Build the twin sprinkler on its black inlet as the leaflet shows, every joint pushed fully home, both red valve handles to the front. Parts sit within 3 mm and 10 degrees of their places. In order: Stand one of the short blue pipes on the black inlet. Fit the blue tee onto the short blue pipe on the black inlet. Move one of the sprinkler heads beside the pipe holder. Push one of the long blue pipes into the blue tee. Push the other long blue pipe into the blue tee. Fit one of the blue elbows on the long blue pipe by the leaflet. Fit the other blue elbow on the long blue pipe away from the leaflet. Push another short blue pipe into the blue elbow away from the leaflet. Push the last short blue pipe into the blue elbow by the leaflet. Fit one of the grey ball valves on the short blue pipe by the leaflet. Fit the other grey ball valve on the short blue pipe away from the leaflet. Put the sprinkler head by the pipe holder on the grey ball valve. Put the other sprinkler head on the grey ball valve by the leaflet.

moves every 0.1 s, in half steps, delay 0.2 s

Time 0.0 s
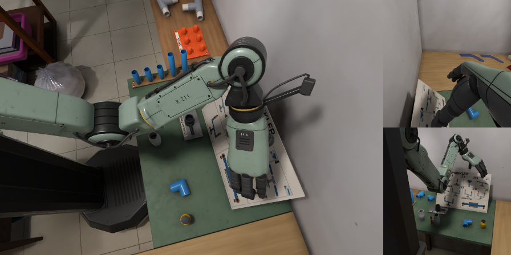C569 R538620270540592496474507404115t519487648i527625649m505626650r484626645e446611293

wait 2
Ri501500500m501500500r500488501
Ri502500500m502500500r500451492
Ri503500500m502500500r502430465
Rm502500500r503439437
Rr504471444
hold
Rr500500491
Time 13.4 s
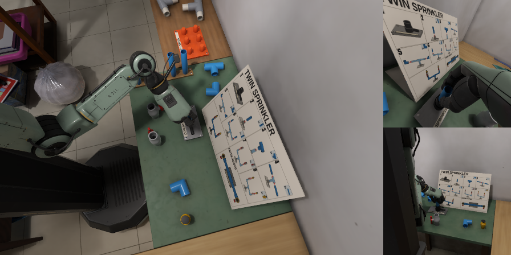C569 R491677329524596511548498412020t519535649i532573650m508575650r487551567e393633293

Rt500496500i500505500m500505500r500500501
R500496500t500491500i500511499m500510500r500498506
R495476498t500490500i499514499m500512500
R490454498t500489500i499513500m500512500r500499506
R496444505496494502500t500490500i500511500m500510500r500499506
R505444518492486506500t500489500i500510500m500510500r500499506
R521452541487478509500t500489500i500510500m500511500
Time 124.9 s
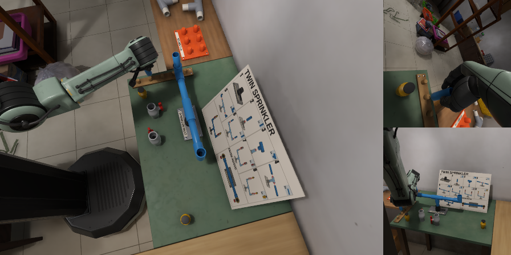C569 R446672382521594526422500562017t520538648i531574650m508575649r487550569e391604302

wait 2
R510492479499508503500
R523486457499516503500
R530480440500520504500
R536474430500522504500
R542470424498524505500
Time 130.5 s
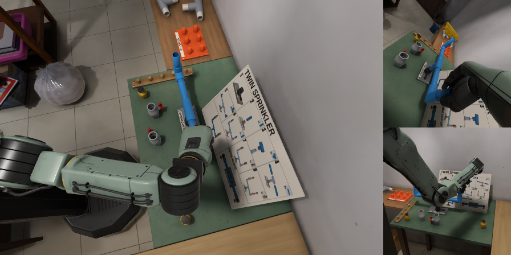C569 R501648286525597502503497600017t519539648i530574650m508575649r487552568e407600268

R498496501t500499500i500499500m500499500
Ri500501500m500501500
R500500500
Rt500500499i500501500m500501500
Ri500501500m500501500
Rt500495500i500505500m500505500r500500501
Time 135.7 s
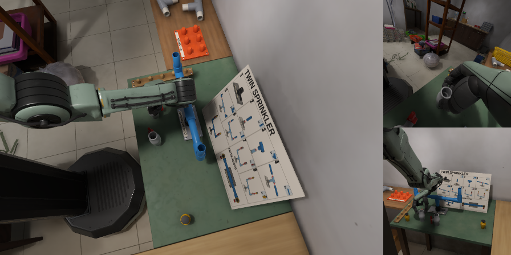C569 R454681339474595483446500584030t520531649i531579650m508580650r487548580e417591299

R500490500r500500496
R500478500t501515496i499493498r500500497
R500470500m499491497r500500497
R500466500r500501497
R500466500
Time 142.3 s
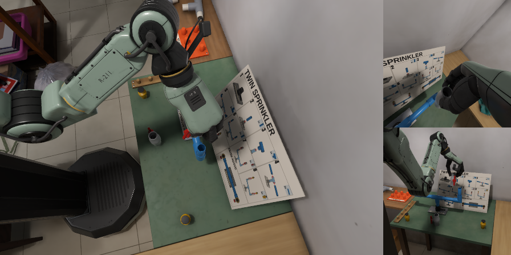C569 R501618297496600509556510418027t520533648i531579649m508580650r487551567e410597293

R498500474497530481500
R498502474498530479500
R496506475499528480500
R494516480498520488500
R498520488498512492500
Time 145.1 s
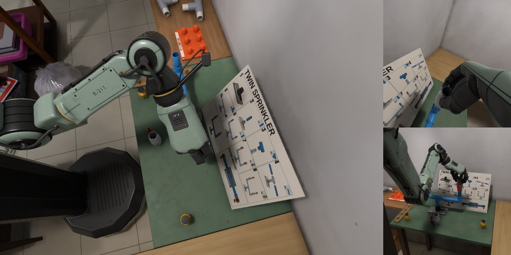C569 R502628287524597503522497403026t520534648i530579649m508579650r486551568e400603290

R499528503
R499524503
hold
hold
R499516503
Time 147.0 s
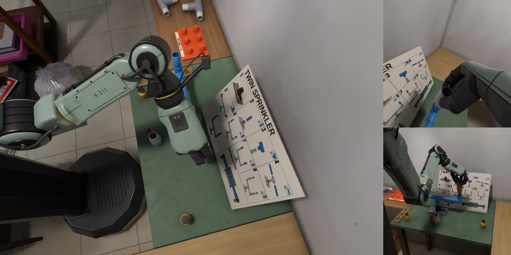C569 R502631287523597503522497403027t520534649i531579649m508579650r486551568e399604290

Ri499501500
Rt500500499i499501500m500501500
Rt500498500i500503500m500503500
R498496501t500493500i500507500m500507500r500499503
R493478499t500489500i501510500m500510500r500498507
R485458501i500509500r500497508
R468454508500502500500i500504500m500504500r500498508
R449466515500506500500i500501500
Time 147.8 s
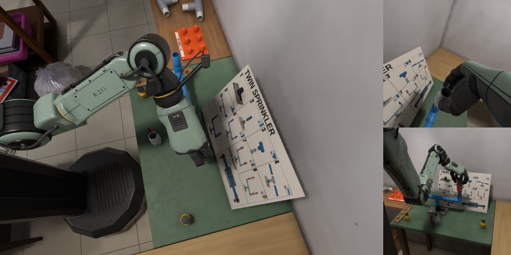C569 R501628287524597503522497403043t520526649i530587650m508588650r487550571e399604290

R430496521501508502500r500500503
R419526522503512501500
R421556513502516499500r500500501
R430576504502518499500
R440590502502520499500
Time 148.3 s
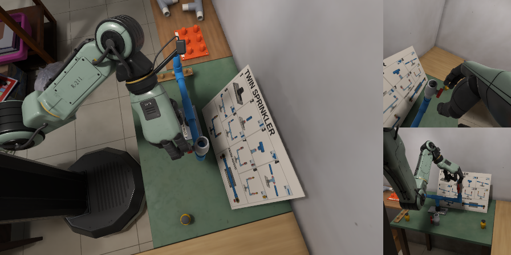C569 R486624291524597502516498401053t520520648i530592650m508592650r487548579e391607291

R446594505502520499500
R449594515502520499500
R448590527500520500500
R449582537500520500500
R451574545502518499500
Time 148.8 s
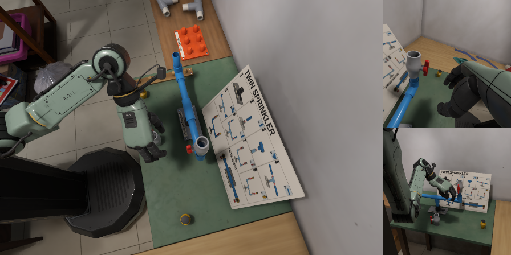C569 R469648293527596499497499400053t520520648i530592650m508592650r487548580e376612287

R455562548502516499500
R460548545502514499500
R471538540503510501500
R482530530501506502500
R492518515501504502500
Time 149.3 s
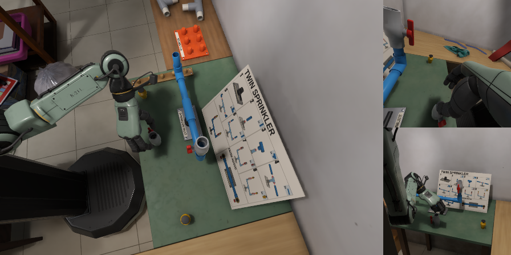C569 R456667305528596494480499402053t520520648i530592650m508592650r487548580e373612289

hold
hold
R499498498
hold
hold
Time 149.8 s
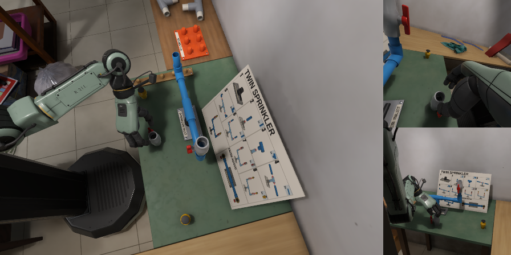C569 R454671309527596493477499403053t520520648i530592650m508592650r487548580e374612291

hold
R504514500t500503500i500497500m500496500
R508528498t500504500i500499500m500498499
R508532498t501515498i500493499m500493498r500500498
R509530500t500501500i500498500m500498500r500500501
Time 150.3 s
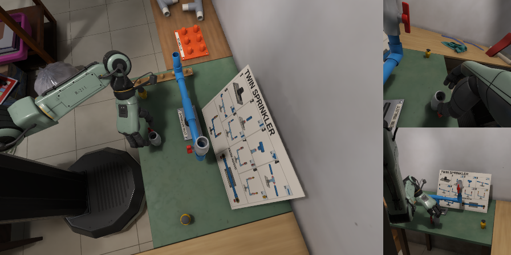C569 R454673309527596493477500403050t520521648i530590650m508590650r487548580e374612291

R509526500t500504500i500497500m500497500r500501500
R506522499t499495501i500501501m500502501r500500501
R502512499
hold
hold
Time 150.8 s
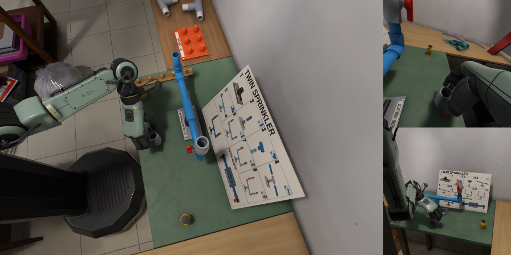C569 R456681308527596493477500403042t520527648i530587650m508587649r487549580e377611292

Rt500503500i500496500m500497500
Rt500505500i500494500m500495500
Ri500494500
Rt500504500i500494500m500495500
Rt500503500i500494499m500496500
Rt500503500i500494499m500496500
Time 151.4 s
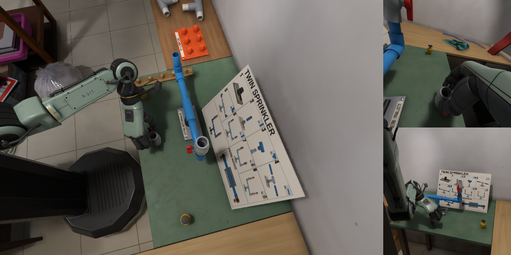C569 R456681308527596493477500403035t520529648i530582650m508584650r487548580e376611292

Rt500498500i500499500m500495500
hold
Rt500499500m500495500
Rt500505499i500497499m500500499
Rt501511498i500495499m500499499r500500497
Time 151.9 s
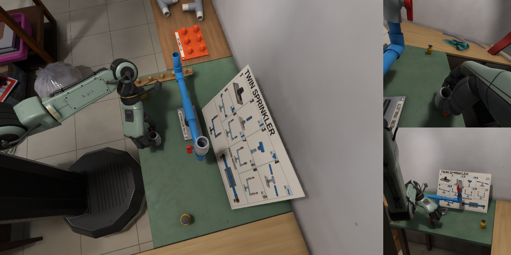C569 R456681308527596493477500403031t519528649i531579650m508578650r487548580e376611292

Rt500510498i500496499r500500496
R502494499i499496499m500497499
R502484499t501509499i499494499m500496499r500500496
R500474500t502510498i499494498
R500468500i499493498m500496499r500500497
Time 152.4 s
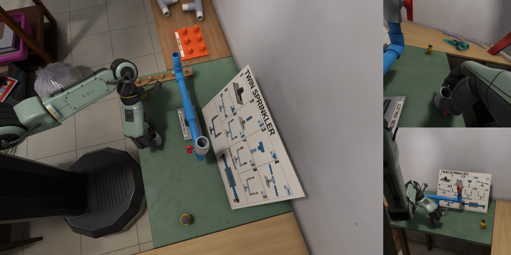C569 R456680308527596493477500403028t519531648i531578650m508577649r487548576e376611292

R500466500t502511498m500495499r500501497
R500466500t502513497i499492498m500495498r500501497
R500474500t502514497m499494498r500501497
R500488500t502515497i498491498r500501497
hold
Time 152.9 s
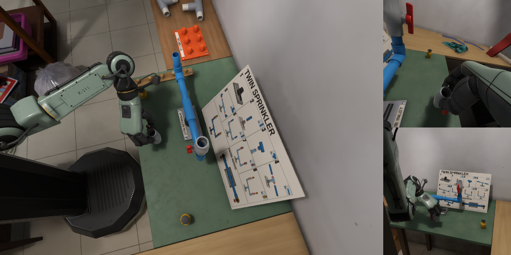C569 R456672308527596493477500403027t519531648i531578650m508577650r487549571e375611292

Rr500501498
hold
hold
R499488521500488500500
R501474542500476500500
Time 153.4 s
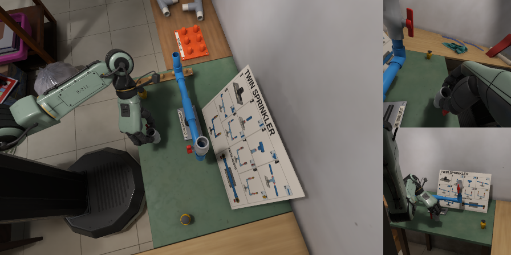C569 R457670308527596493477500403027t520531649i531578650m507576649r487551568e375611292

R503464555500470500500
R507456562501466502500
R511446562501464502500
R513440561501464502500
R517434559501464502500
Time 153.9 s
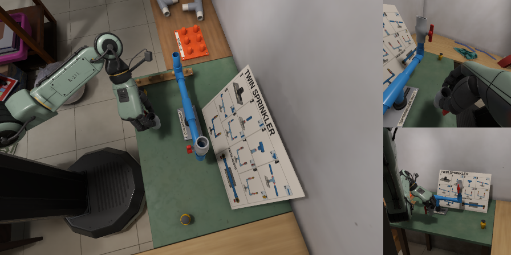C569 R458661322527596500502500400027t520531649i531578650m507576649r487551568e374611293

R519428558500464500500
R523424558500464500500
R525422557500464500500
R529418557500464500500
R530420554501464502500
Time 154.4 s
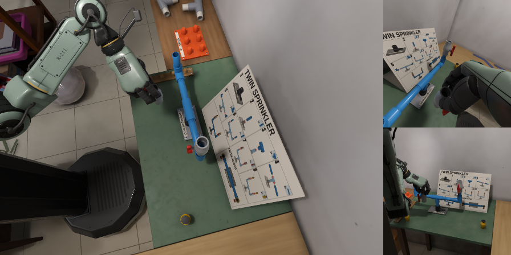C569 R463642339524597509537500407027t520531649i531578650m507576649r487551568e377610299

R534424557501464502500
R537428559498466501500
R537440564497466499500
R538458568500466500500
R534482566500470500500t501515496r500501500
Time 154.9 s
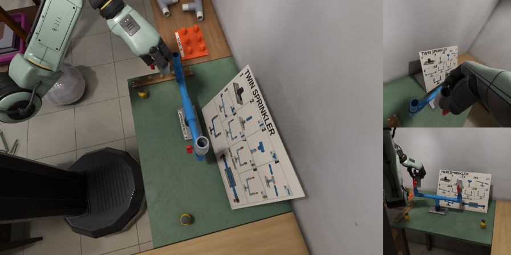C569 R472620355518597515566499425027t520531649i531578650m507576649r487551568e385605309

R528500558500474500500
R518518540500482500500
R509528522502492499500
R503520510
R499506503502498499500
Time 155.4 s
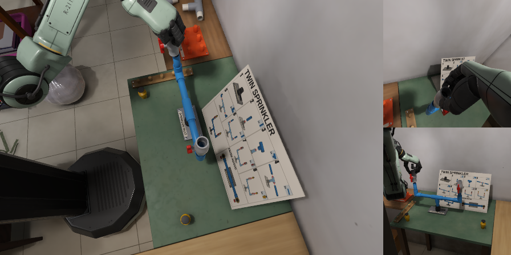C569 R480619370513598517582499443027t519532648i531578650m507576650r487552567e392599316

hold
R499500498
hold
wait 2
R500504500499502498500
R500508500
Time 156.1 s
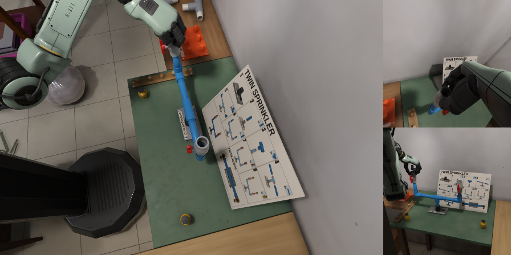C569 R480621371514597519582499443027t519532648i531578650m507576650r487552568e391600316

R500510500
R502510499
R502512499
R500512500
hold
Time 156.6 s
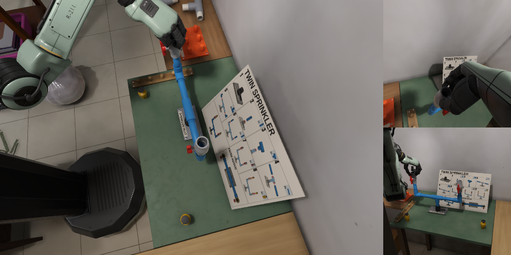C569 R480623371515597518582498443027t519532648i531578650m507576650r487552568e390600315

hold
hold
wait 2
R500508500t502523493i498485495m500491496r500500501
R500516500t503533489i498481493m500486494
R500520500t503533488i497480493
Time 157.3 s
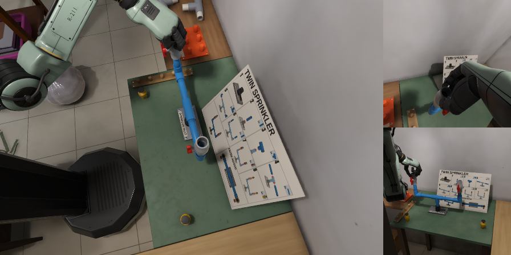C569 R480625371515597518582498443027t519532648i531578650m507576650r487552568e390600315

R500520500t503534488i497479493m500485494r500500499
R500518500
R499522498
R500526500
R502528499
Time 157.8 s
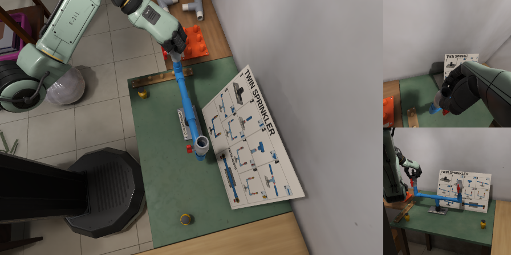C569 R480629371515597518582498443025t519532648i531577650m508576649r487552567e389601314

hold
hold
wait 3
R499506498
R499498498
R502498499t504534488
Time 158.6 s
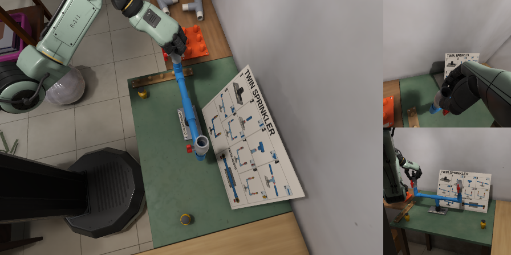C569 R480631371515597518582498443025t519532648i531577650m508576649r487552567e389601314

R500498500
hold
hold
hold
Rt502518495i498489497m500492497
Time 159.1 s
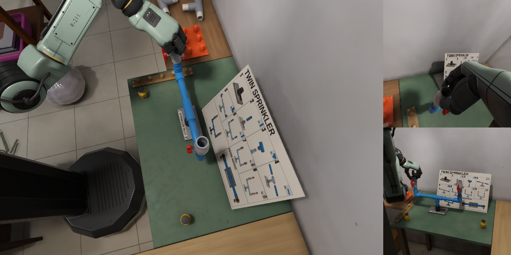C569 R480631371515597518582498443025t519532648i531577650m508576650r487552567e389601314

R500498500t500501500i500499500m500499500
Rt500499500i500501500m500501500
hold
Rt500500499i500501500m500501500
Rt500499500m500501500
Rt500496500i500505500m500505500r500500501
R500496500t500493500i499509499m500510499r500498506
R495478496t501491500i499511499m500513499r500497508
R492460488m500510500r500497508
R483462480502500499500t501497500i500504500m500505500r500499506
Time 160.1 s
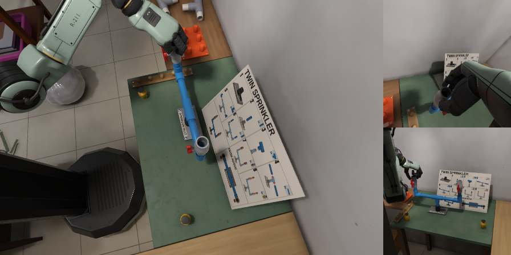C569 R480630371515597518582498443038t519526649i531584650m508583650r487551569e389601314

R472478472504502498500r500500504
R454514467504502500500r500500503
R441548468504502500500
R436570472504502498500
R435578475504504498500
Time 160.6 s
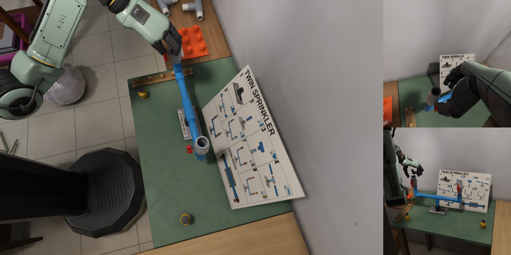C569 R473624365516597521581499442052t520520648i531592650m508592649r487548579e384605309

R437582478
R438584480503502501500
R438584485503502501500
R439584486502504499500
R441582490
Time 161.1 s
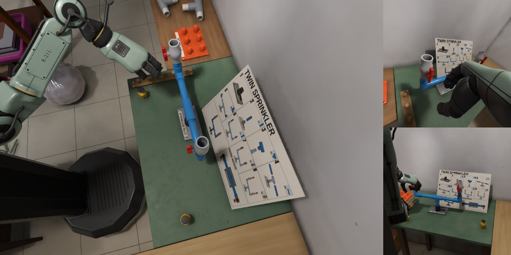C569 R456646359518596523580500440053t520520648i531592650m508592649r487548579e368612294

R444582493500502500500
R453576497500504500500
R462566500
R471554501
R480542501503500501500
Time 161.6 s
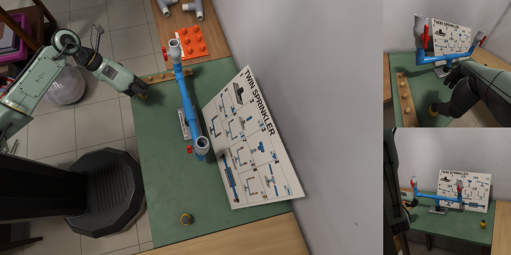C569 R440668356520595523578499437053t520520648i531592650m508592649r487548579e360614284

R490524503
R498508501500500500500
hold
R500498500
hold
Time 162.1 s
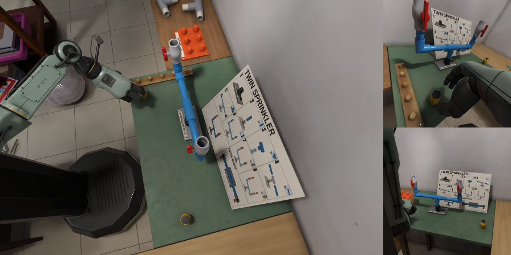C569 R435678357520595524577500437053t520520648i531592650m508592649r487548579e359614283

hold
hold
R503500505
R507500510
hold
R501500502
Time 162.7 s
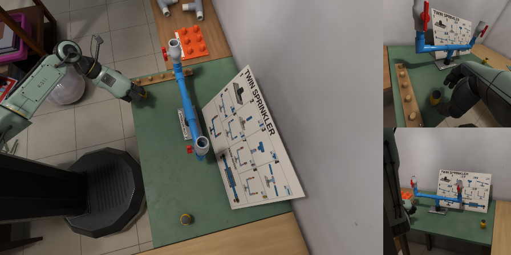C569 R436678357520595524578500437053t520520648i531592650m508592649r487548579e359614284

hold
hold
R500500500
hold
hold
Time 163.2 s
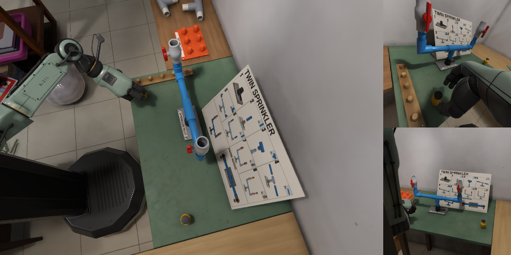C569 R436678358520595524578500437053t520520648i531592650m508592649r487548579e360614285

R504512503t500503500i500497500m500497500
R507526505t500504500i500496500m500496500
R508532507t500501500i500500501m500501500
R507534510t500508499i500497500m500498500r500500499
R507534510t499500500i500499500m500499501r500500501
R506530508t500503500i500496499m500498500r500501500
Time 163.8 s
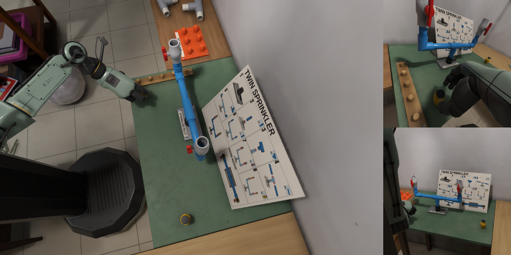C569 R437683359520595524578500437047t520523649i531589650m508589649r487548579e361614287

R505524506t500509499i499494499m500495499r500501497
R505518504t500499500i500501500m500499500r500501500
R501510502i500502500r500499501
Rr500499502
hold
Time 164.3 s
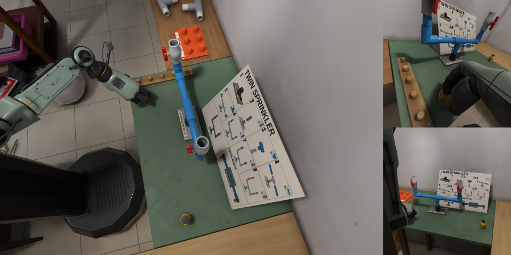C569 R439690361520595524578500437036t520531648i530584649m508586649r487549578e363613291

hold
Rt500503500i500498500m500497500
Rt500505500i500496500m500495500
Rm500495500
Rt500504500i500496500m500495500
Rt500503500i500496500m500495500
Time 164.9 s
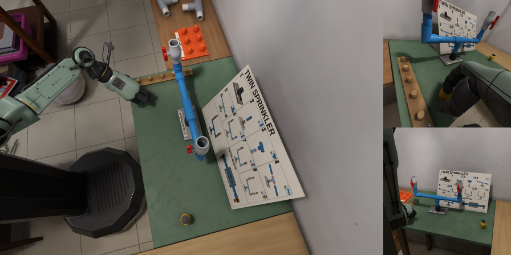C569 R439691362520595524578500437040t519527648i531586650m508585650r487548580e363613291

Rt500503500m500495500
Rt500503500i500497500m500495500
Rt500498500i500496500m500500499
Rm500501499
Rt500503499i500501500m500498499
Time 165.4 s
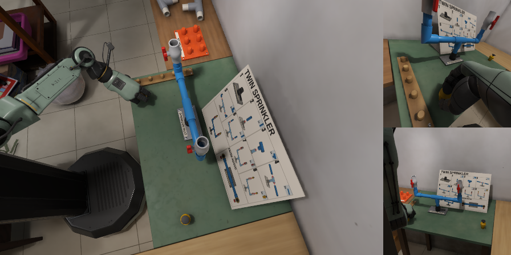C569 R439691362520595524578500437030t520530649i531580650m508579650r487548580e363613291

Rt501511498i500500499m500495499r500500498
Ri500499499m500494499r500500496
R500494500t500508499
R500484500t500508499i499496500r500500496
R500476500t500509498i499495499m499493498r500500497
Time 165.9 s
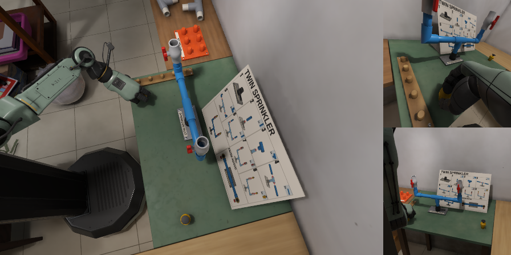C569 R439691361520595524578500437028t520532648i531580649m509578650r487548577e363613291

R500470500t500510498r500500497
R500466500t500511498m499493498r500501497
R500464500500502500500r500501497
R502474499
R501488502r500501497
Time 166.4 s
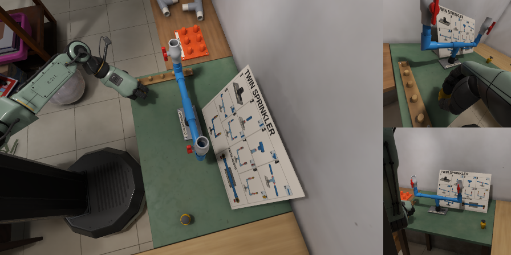C569 R439683361520595524577500437028t520532649i530579649m508577650r487549572e362613289

R500498500t500512497i499495499
Rm500493497r500501498
Rr500501498
Rr500502499
hold
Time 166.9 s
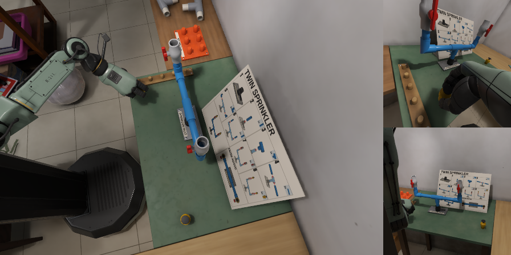C569 R439680361520595524577500436027t520532649i530579650m508577650r487550568e362613289

hold
R504474498498500501500
R506448499496502502500
R512428501
R519416502498502501500t500515496m500492497
R525408505496502502500i500494498
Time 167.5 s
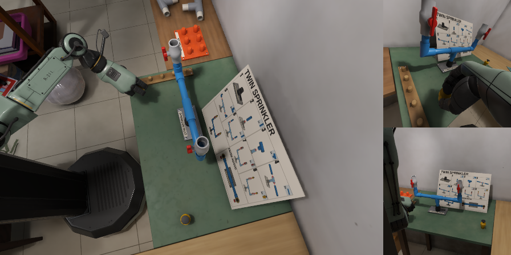C569 R440675361519595522577499436027t520532649i530579650m508577650r487552568e362613289

R530404509496504502500
R534400514
R537400515498502501500i499494499
R540402513497504499500
R546404515497504499500
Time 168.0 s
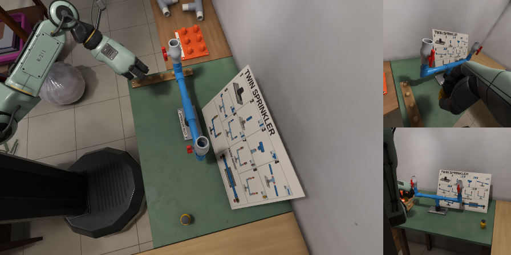C569 R447649363519596520575499434027t520532649i531579649m508577650r487552568e367612296

R551408516498504501500
R557414518498504501500
R566424518499504498500
R570436518499504498500
R571462515499506498500
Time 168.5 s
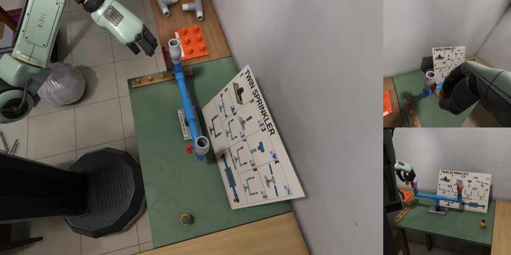C569 R460623367519596518573499432027t520532648i531579650m508577650r487552568e380605311

R565486514
R548510509502502499500
R527522504502502499500
R512518501
hold
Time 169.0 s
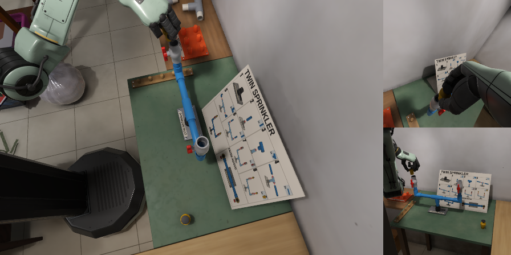C569 R478615371520596517570498429027t520532648i531579650m508577650r487552568e392597320

hold
hold
hold
R500504500501500497500
R498508501503500496500
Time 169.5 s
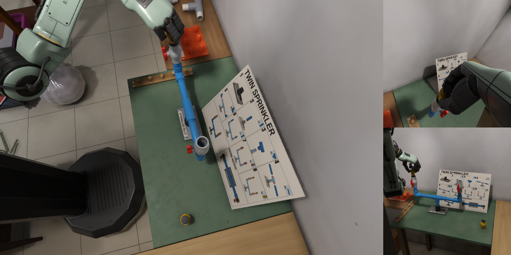C569 R480617371521596517570498428027t520532648i531579650m508577650r487552568e392597320

R498510501
R500510500
R502512499
R500512500
R499508498
